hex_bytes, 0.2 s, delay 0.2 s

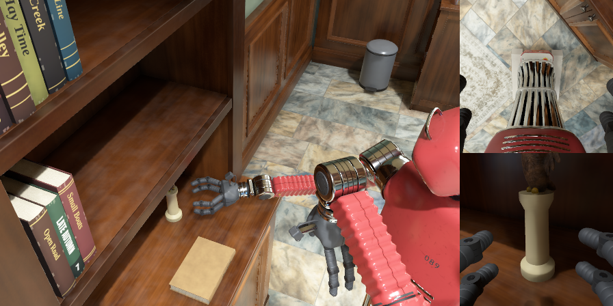R -120 1115 1061, -99 7 -12, -12 -1 99, 80, tips 18 -48 146, 18 48 147, -18 48 147, -18 -48 147. L 196 787 565, 0 100 -1, -37 1 93, 126, tips 18 74 147, 18 -74 147, -18 -74 147, -18 74 147. Camera 2043, 0 65 76, 100 0 0

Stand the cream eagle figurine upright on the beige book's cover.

80D8129508008008009158008528008007A98008007A380080085B800800800800800800800000800800800800800800800800800800800800
